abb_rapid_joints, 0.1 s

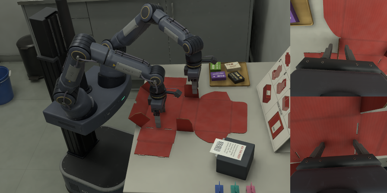R joints -21 36 -9 85 -16 64 5, 511 -125 835, 0 0 -100, 28 -96 0, 94. L joints -12 49 14 58 -29 80 44, 592 77 876, 4 -2 -100, 28 -96 3, 40. Torso joints 361. Base. Camera 1131 -1152 1885, -44 66 -61, 87 48 -10
T_ROB_R: MoveAbsJ [-21.1,36.5,-9.0,85.1,-15.8,64.2,4.9], vmax, fine, tool0;
T_ROB_R: g_MoveTo 94.1;
T_ROB_L: MoveAbsJ [-11.9,49.1,14.2,58.3,-29.5,80.3,44.5], vmax, fine, tool0;
T_ROB_L: g_MoveTo 40.3;
Set_torso [361.4];
Set_base [0.0,0.0,0.0];

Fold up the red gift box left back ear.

T_ROB_R: MoveAbsJ [-20.6,37.6,-9.1,85.9,-16.1,62.8,4.4], vmax, fine, tool0;
T_ROB_R: g_MoveTo 94.6;
T_ROB_L: MoveAbsJ [-12.6,50.5,13.5,56.6,-30.4,81.3,44.4], vmax, fine, tool0;
T_ROB_L: g_MoveTo 38.8;
Set_torso [360.4];
Set_base [0.1,-0.1,0.0];
